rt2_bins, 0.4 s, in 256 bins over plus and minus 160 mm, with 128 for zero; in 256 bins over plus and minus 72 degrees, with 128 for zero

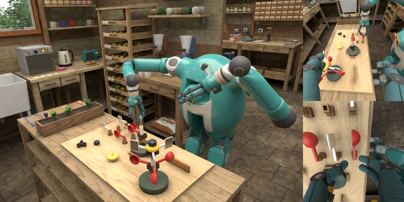R 356 -266 115, 2 15 -99, -100 1 -2, 24, tips 0 -21 146, 12 20 147, -12 20 147. L 428 170 384, 7 -78 -62, -99 0 -11, 126, tips 0 75 145, 12 -74 147, -12 -74 147. Base. Camera 1182 685 715, -66 -66 -36, -70 72 -3

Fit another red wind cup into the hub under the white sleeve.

0 126 126 110 128 128 128 207 128 128 128 128 128 128 128 128 128 128 128 128 128 128 128 0 128 128 128 128 128 128 128 128 128 128 128 128
